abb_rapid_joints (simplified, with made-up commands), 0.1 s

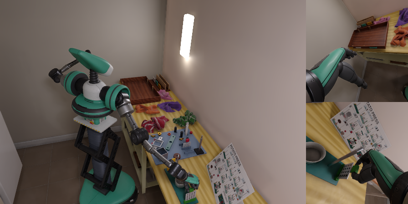R joints -27 45 121 43 41 -71 -79, -131 -850 961, -8 -20 -98, 76 -65 8, 13, tips 15 26 124, 15 64 126, 7 45 62, -10 43 56, -22 42 51. L joints 31 80 -1 129 77 -90 38, 394 313 1250, 0 0 -100, -100 0 0, 96, tips 15 12 123, 21 -106 124, 4 -106 125, -13 -107 122, -28 -104 102. Torso joints 388. Base. Camera -960 -1010 2044, 75 41 -52, 50 -86 4
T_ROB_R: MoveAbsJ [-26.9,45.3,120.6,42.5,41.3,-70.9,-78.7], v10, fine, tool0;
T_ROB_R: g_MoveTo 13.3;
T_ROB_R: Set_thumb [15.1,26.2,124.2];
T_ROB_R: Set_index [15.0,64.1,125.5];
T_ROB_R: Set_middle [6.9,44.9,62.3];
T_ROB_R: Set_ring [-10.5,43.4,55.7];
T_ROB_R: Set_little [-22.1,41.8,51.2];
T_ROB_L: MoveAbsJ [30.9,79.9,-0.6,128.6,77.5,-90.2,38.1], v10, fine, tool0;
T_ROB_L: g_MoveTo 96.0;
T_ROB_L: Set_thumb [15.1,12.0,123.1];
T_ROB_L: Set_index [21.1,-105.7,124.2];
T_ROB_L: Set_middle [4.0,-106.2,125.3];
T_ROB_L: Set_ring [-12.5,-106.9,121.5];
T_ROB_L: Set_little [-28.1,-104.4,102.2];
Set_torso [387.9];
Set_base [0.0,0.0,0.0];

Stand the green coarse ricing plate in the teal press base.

T_ROB_R: MoveAbsJ [-27.2,45.3,121.0,42.2,41.6,-71.3,-78.7], v20, fine, tool0;
T_ROB_R: g_MoveTo 0.0;
T_ROB_R: Set_thumb [16.1,40.6,120.3];
T_ROB_R: Set_index [17.2,48.9,120.4];
T_ROB_R: Set_middle [6.9,44.9,62.2];
T_ROB_R: Set_ring [-10.7,43.7,55.4];
T_ROB_R: Set_little [-21.6,41.7,51.2];
T_ROB_L: MoveAbsJ [30.7,80.0,-0.4,128.6,77.5,-90.1,38.1], v10, fine, tool0;
Set_base [0.0,0.1,0.0];
